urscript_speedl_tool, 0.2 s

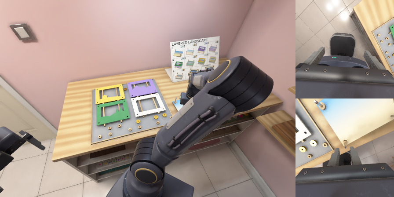R 227 598 449, 0 100 0, 99 0 -13, 28. L -362 400 105, 0 100 0, 43 0 90, 110. Base. Head -64 48. Camera 692, 0 74 67, 100 0 0

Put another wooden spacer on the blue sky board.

speedl(in_tool([-0.046, -0.147, -0.077, -0.01, 0.01, -0.11]), a=5) # right
rq_move(189) # right
speedl(in_tool([0.000, 0.000, 0.000, 0.00, 0.00, 0.00]), a=5) # left
rq_move(0) # left
set_base([0.000, 0.000, 0.00])
set_head([0.00, 0.00])
